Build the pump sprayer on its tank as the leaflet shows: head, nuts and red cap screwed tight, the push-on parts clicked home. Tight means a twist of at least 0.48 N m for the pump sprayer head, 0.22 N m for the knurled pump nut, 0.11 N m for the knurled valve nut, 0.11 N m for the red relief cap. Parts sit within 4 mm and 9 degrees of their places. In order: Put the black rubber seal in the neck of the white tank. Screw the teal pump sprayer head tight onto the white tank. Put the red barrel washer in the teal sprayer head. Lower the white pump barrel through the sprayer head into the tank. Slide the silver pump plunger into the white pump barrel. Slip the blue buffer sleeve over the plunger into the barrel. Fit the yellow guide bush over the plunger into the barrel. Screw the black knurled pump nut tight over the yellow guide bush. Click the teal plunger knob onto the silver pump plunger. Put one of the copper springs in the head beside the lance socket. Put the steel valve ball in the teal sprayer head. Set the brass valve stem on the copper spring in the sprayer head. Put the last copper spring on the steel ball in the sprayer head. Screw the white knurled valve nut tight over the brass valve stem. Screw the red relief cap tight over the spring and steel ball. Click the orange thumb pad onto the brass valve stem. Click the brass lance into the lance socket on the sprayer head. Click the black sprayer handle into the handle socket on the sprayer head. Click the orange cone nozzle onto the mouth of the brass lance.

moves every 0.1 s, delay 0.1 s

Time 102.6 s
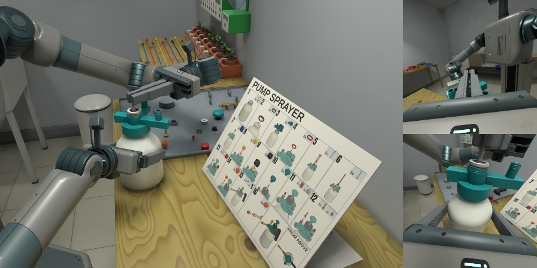C531 R458627442528542587595500470117e405613308 L455587437429501430430500571007e442612537

hold
L499499499500500500515
hold
hold
hold
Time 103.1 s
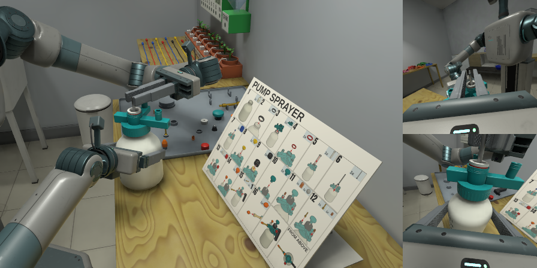C531 R458627442528542587595500470117e405613308 L455588437429501430430500571022e442612537

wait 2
L498489500501500500500
L498480502503500499503
L498476508513499495500
L497480516524498490500
L497488523533497486500e515439525
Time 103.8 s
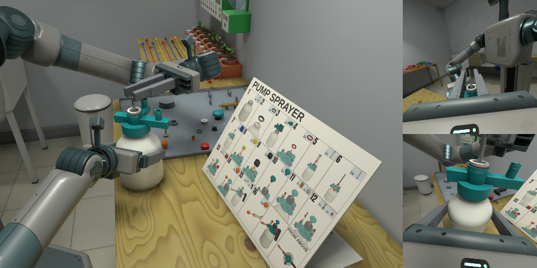C531 R458627442528542587595500470117e405613308 L455584438429504430430498571025e443609538

L497495528538495484500
L498501530540494483500
L500505531540492482503
L501507532539490481500
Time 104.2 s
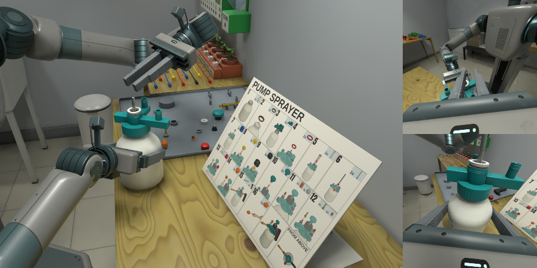C531 R458627442528542587595500470117e405613308 L455581445435540435426484565025e447591546

L501508532538489480500
L502511533537487479500
L502515534536486478503e502461507
L503523534535485477500e498461510
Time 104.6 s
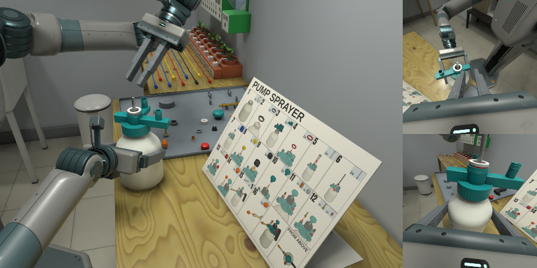C531 R458627442528542587595500470117e405613308 L455584455453574453415477548028e449577549

L503532534534485477500e496465511
L503544532530485478500e494477509
L503554529526487480500e493488509
L502560523520489483500e492499509
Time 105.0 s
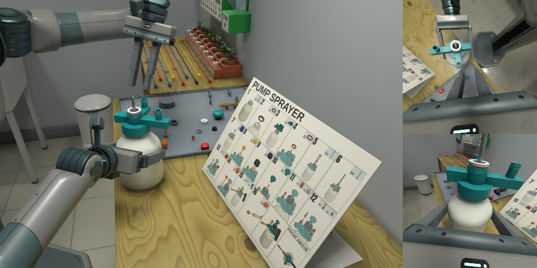C531 R458627442528542587595500470117e405613308 L456593465479595479405485526031e448566552

L501563517515492487500
L500563512510494490500
L500562508507496493500
L499561505505498495500
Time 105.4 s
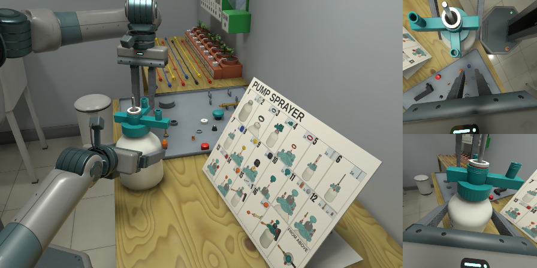C531 R458627442528542587595500470117e405613308 L457612472496600496401496514031e445567555

L499558503
L499549501
L499538500
L498523500
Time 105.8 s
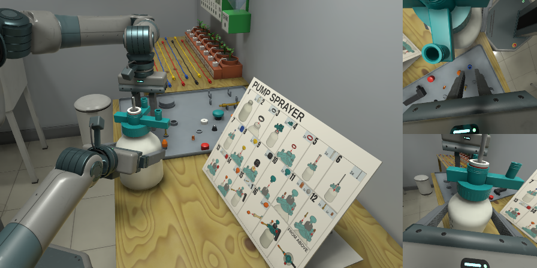C531 R458627442528542587595500470117e405613308 L458630473500600500401500512031e443574556

L498512500
hold
hold
hold
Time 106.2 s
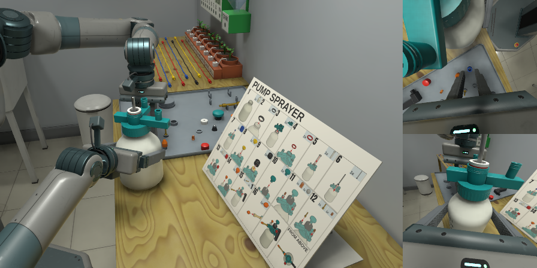C531 R458627442528542587595500470117e405613308 L457637473500600500401500512031e442577556

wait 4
L500505499
L500512499
L500519499500499500500
L499521499
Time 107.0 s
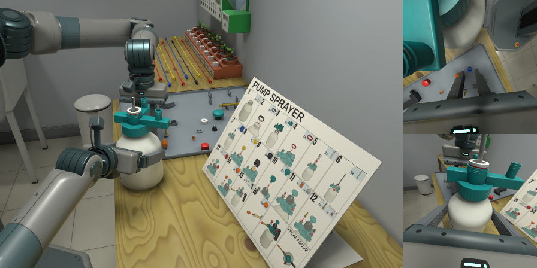C531 R458627442528542587595500470117e405613308 L458638473500600500401500512031e442578556

L499520499
L498518499
L499512499
L499507499
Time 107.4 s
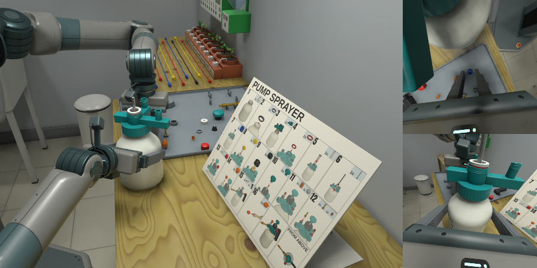C531 R458627442528542587595500470117e405613308 L458644473500600500401500511031e441580556

hold
hold
hold
L499499500500500500483
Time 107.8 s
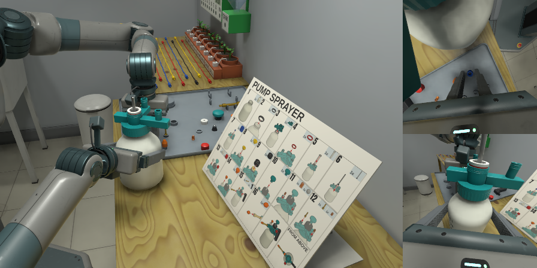C531 R458627442528542587595500470117e405613308 L458647473500600500401500512031e441581556

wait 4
L499499499500500500497
hold
hold
L499488499
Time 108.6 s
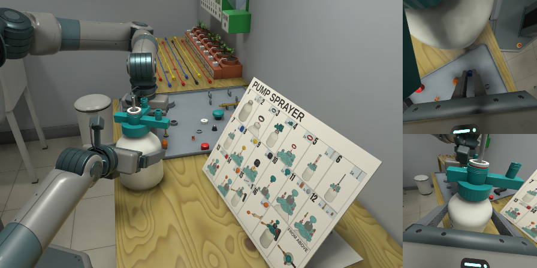C531 R458627442528542587595500470117e405613308 L458647473500600500401500512017e441581556

L499476500
L502457500500502499500
L505443501500503500500e509474496
L510432502501504500500
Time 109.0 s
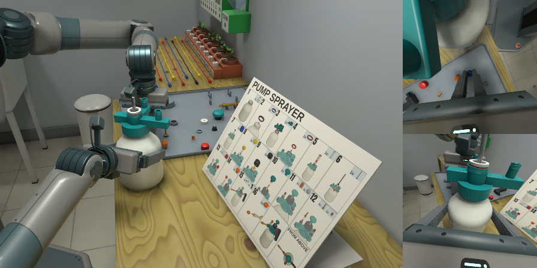C531 R458627442528542587595500470117e405613308 L458639473500600500401500512017e441579556

L514426502501505500500
L516423503501505500500
L517421502500506500500e514464490
L516421501500506500500e513453491
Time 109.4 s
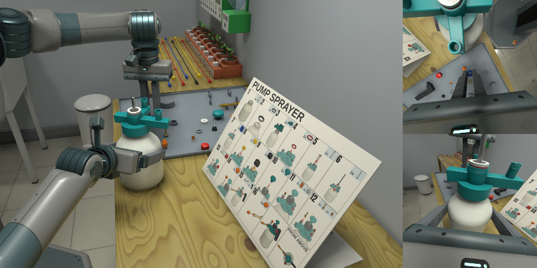C531 R458627442528542587595500470117e405613308 L463617474500600500401500517017e445570555

L515420498500507500500e511444490
L512421491500508500500e512437485
L507424482500508500500e512433480
L499434466501508500500e516431469
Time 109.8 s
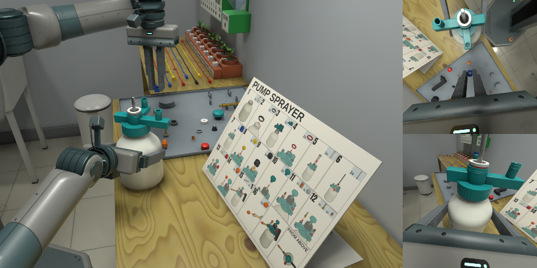C531 R458627442528542587595500470117e405613308 L468593473500600500403500525017e448555552

L491445452501508500500e520436459
L481463439500508500500e525449449
L475479432500507500500e528463444
L472495432500506500500
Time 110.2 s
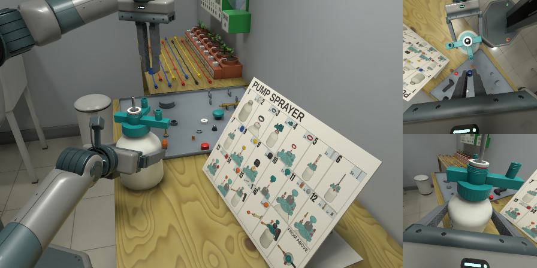C531 R458627442527542587595500470117e405613308 L465577459500600501406500533017e454535541

L473505438500505500500
L479513453499504500500
L486518470
L492515485
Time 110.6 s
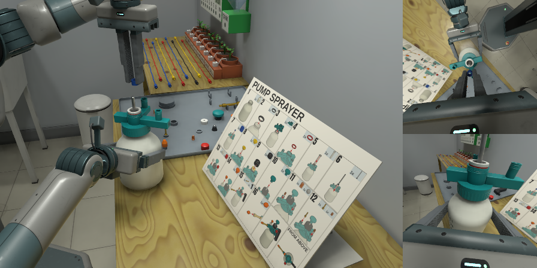C531 R458627442527542587595500470117e405613308 L458579441501600501407500538017e462528524

hold
hold
hold
hold
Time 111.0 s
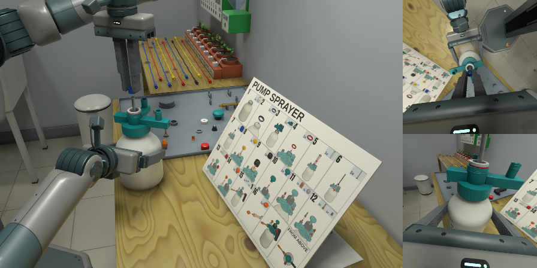C531 R458627442528542587595500470117e405613308 L457582439500600500408500538017e464530522

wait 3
L499501499
L499502499
L499504499
L498504500
L498505500
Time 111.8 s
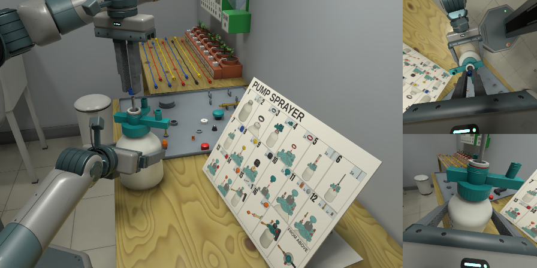C531 R458627442528542587595500470117e405613308 L457583439500600500408500538017e464530521

L498504500
L499504500
L499503500
L499504500
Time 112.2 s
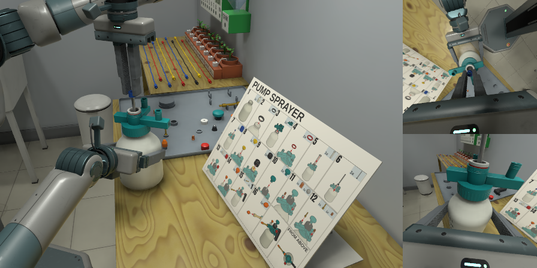C531 R458627442528542587595500470117e405613308 L457584439500600500408500538017e464531522

L499505500
L498506500
L499507499
L499507499
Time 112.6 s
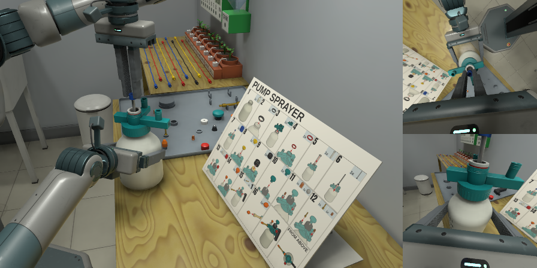C531 R458627442528542587595500470117e405613308 L457586439500600500408500538017e464532522

L499507499
L498507500
L498508500
L498508500
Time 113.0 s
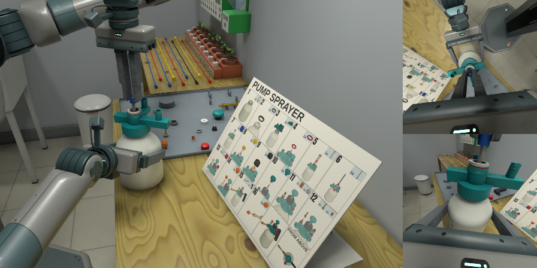C531 R458627442528542587595500470117e405613308 L457589439500600500408500538017e465534522

L499508499
L499507499
L499507500
L499507500
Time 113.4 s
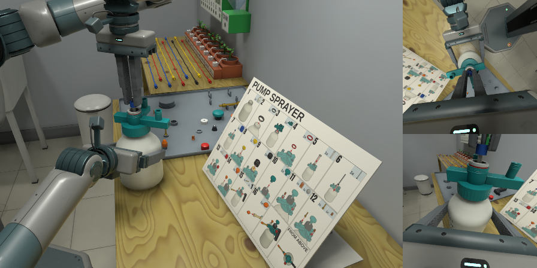C531 R458627442528542587595500470117e405613308 L457591439500600500408500538017e465535522

L499507500
L499506500e501503498
L499504500e500500499
L499503500
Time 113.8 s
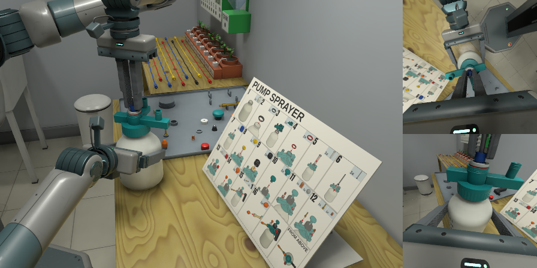C531 R458627442528542587595500470117e405613308 L457594439500600500408500538017e465537522

hold
L498501499
hold
L498500499
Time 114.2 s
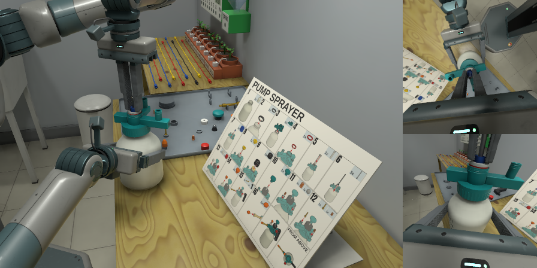C531 R458627442528542587595500470117e405613308 L457595439500600500408500538017e465536522

L499500500
hold
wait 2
L499499499501500500515
L499499499501500500512
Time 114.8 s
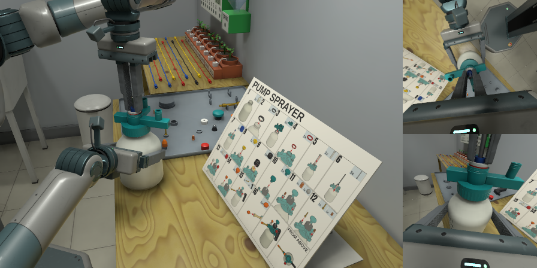C531 R458627442528542587595500470117e405613308 L457595439500600500408500538017e465537522

hold
hold
hold
hold
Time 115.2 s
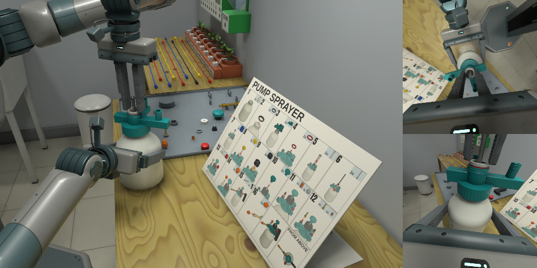C531 R458627442528542587595500470117e405613308 L457595439500600501408500538029e465536522

L498488500
L499477501
L505466508499496500500
L514464518500491500503
L527476533500484500500
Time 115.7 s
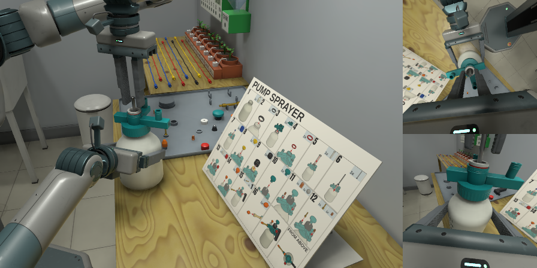C531 R458627442528542587595500470117e405613308 L457590439500600501407500538029e465534522

L537494545500478500500
L544510553500474500500e478517546
L547521557500472500503e477521545
L548525558500471499500e477523542
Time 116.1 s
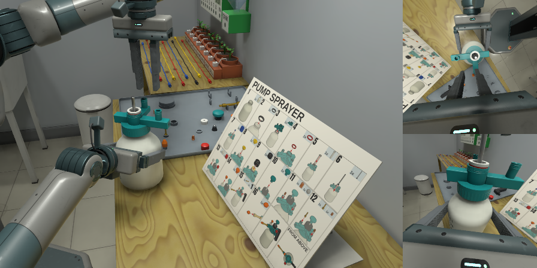C531 R458627442528542587595500470117e405613308 L467586450500600500402500519032e459535533

L548527558500471499500e478523537
L548528558501471499500e479521533
L548529558501471499503
L548529557501472499500
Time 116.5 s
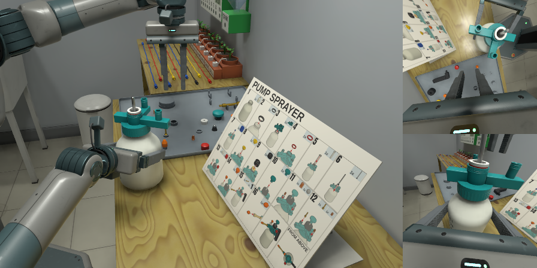C531 R458627442528542587595500469117e405613308 L482594468499600500401499489035e452542546

L548529557501472499500
L548529557500472499500
L547529558501471499504
L548529558501471498500e494512508
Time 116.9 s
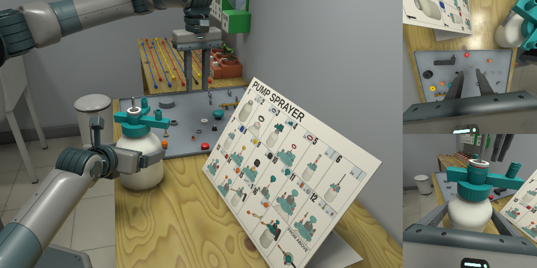C531 R458627442528542587595500469117e405613308 L497603485499600500408499460038e447547553

L548528557501471498500e497509504
L548528557501471498500e501508500
L548528557501471499503e504509496
L548528557500472499500e510511491
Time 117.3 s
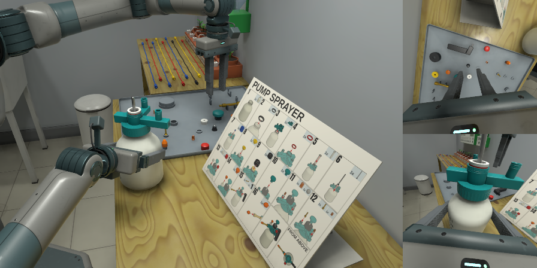C531 R458627442528542587595500469117e405613308 L512612503499600500425499434042e445551555

L548529556500472499500e513512487
L547529555501473498500e518511482
L545530553501473498503
L542531549501475498500
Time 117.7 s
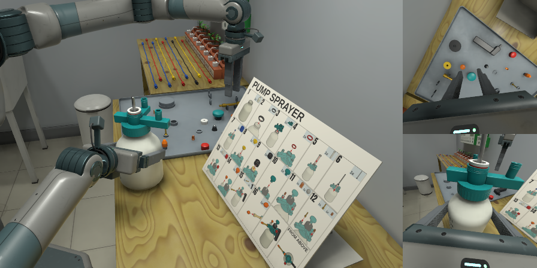C531 R458627442528542587595500469117e405613307 L527621520499600499448498415045e448554552

L538532543501478499500
L529530532501483499500
L518527521501489499500
L509518510
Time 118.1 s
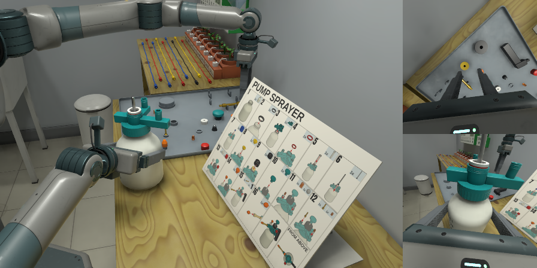C531 R458627442528542587595500469117e405613307 L539631535499600499470499405048e455558545

hold
hold
L500500499501500499500
hold
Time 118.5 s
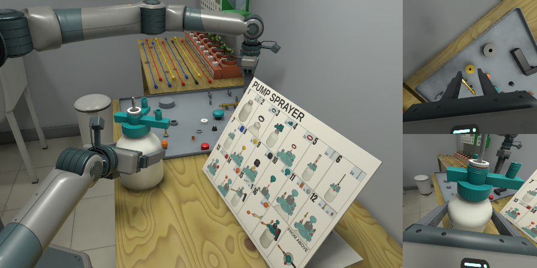C531 R458627442528542587595500470117e405613307 L542636537500600499475499403048e456561542

hold
hold
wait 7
L498504499
L498510499500499500500
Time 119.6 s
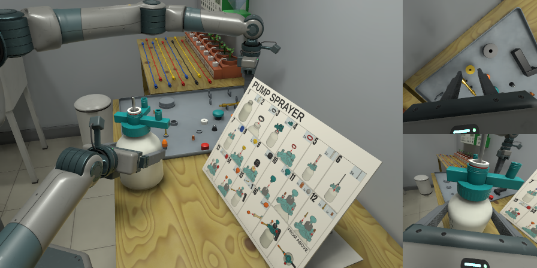C531 R458627442528542587595500470117e405613307 L542636537500600500474500403048e456561542

L498517499
L498520499
L498520499
L498517499
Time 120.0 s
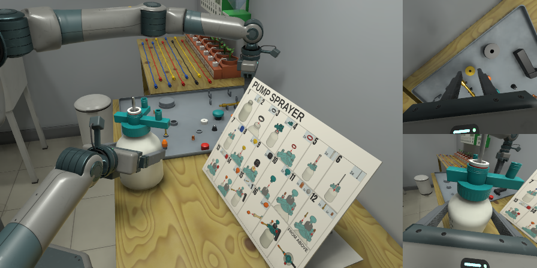C531 R458627442528542587595500470117e405613307 L542640537500600500475500403048e456563542

L498511499
L498506499
hold
hold
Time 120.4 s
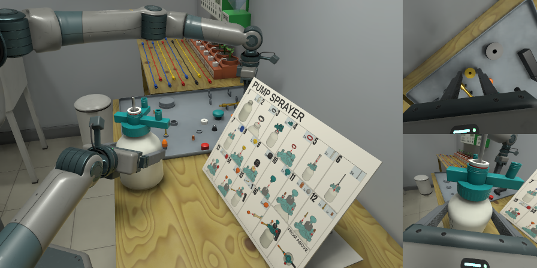C531 R458627442528542587595500470117e405613307 L542645537500600500475500403048e457565541

hold
L499499499500500500480
hold
hold
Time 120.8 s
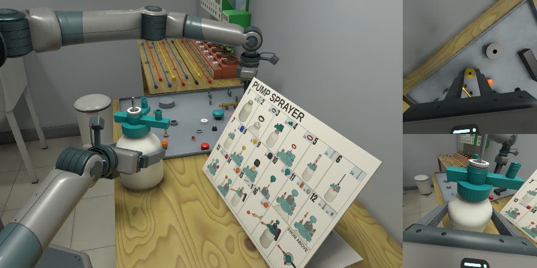C531 R458627442528542587595500470117e405613307 L542645537500600500475500403031e457565541

hold
hold
L498498499500500500496
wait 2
L498488498
L495477496500502500500e500487502
L487464486500507500500
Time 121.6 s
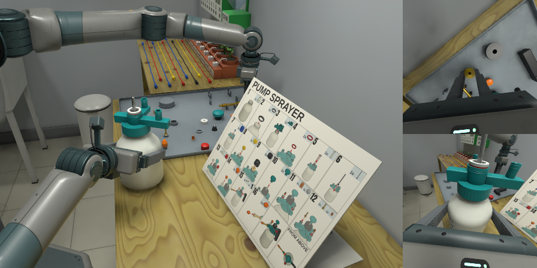C531 R458627442528542587595500470117e405613307 L541645537500600500475500403031e457565541

L476458474500512500500
L466456462500517500500
L459457453500521500500
L455459449500523500500
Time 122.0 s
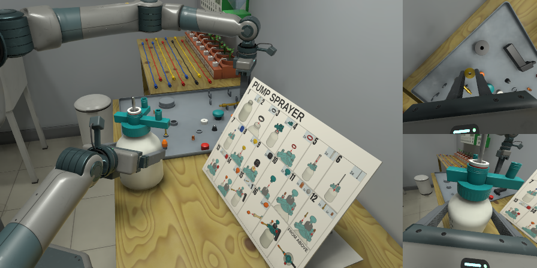C531 R458627442528542587595500470117e405613307 L537634531501600500466500406031e452559547

L452461446500525501500
L451463445500525501500e488487512
L451464444500526501500e494487506
L450465444499526502500e495487504
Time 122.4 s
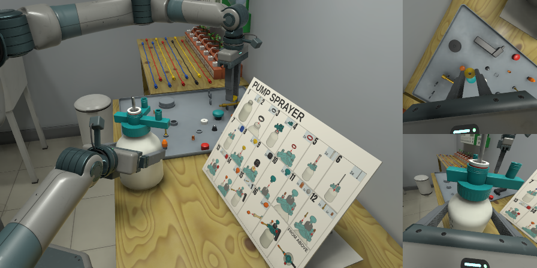C531 R458627442528542587595500470117e405613307 L523622515501600501444501417031e446555554

L451465444499526502500e500488499
L451465445499526502500e503489496
L451465445500526501500e506486492
L451465444500525501500
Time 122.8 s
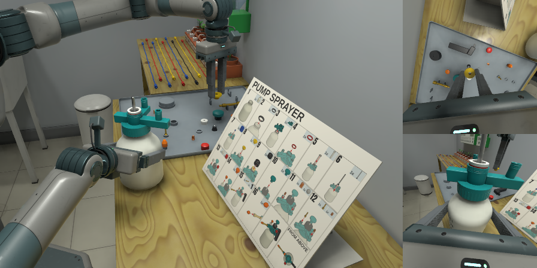C531 R458627442528542587595500470117e405613308 L509612499501600500424501435031e445551555

L450465444500525501500
L451465443500525501500
L451465444500526501500
L451465444500526501500
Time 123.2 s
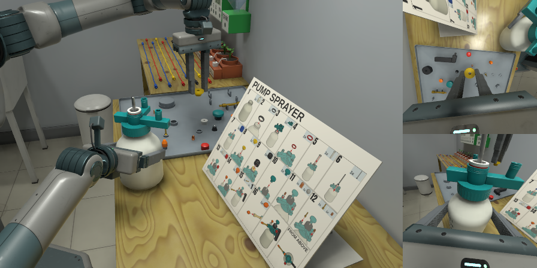C531 R458627442528542587595500470117e405613308 L494602482501600500410501457031e447546552

L451465444500526501500
L451465444500526501500e522476466
L451466444500526501500e522474463
L452466444500525501500e522472459
